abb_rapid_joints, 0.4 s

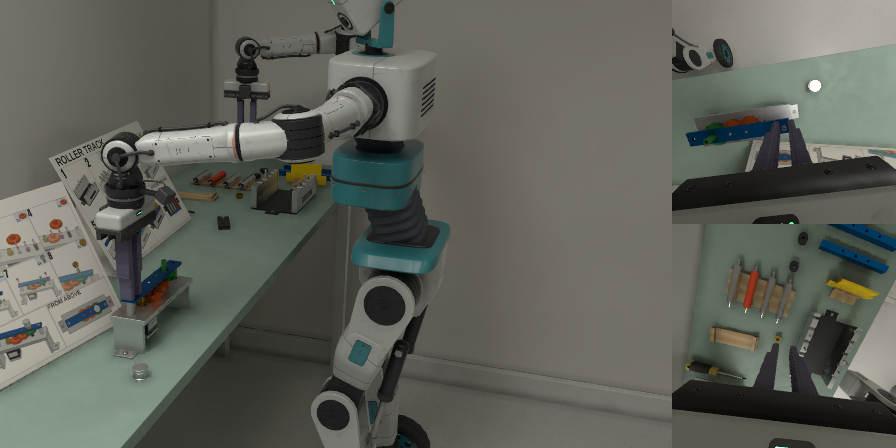R joints 107 50 -109 87 -79 85 -68, 515 -309 184, 0 0 -100, -98 -22 0, 20. L joints 37 93 -46 78 94 -82 167, 342 645 119, -1 0 -100, -3 100 0, 16. Torso joints 384. Base. Camera -357 1781 719, 25 -91 -33, -96 -28 4
T_ROB_R: MoveAbsJ [106.8,49.6,-108.5,86.7,-78.8,85.0,-67.7], vmax, fine, tool0;
T_ROB_R: g_MoveTo 19.9;
T_ROB_L: MoveAbsJ [36.9,92.8,-45.5,77.5,94.0,-82.4,167.4], vmax, fine, tool0;
T_ROB_L: g_MoveTo 15.8;
Set_torso [383.7];
Set_base [0.0,0.0,0.0];

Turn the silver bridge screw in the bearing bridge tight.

T_ROB_L: MoveAbsJ [36.9,92.8,-45.5,77.6,94.1,-82.4,167.4], vmax, fine, tool0;
T_ROB_L: g_MoveTo 0.0;
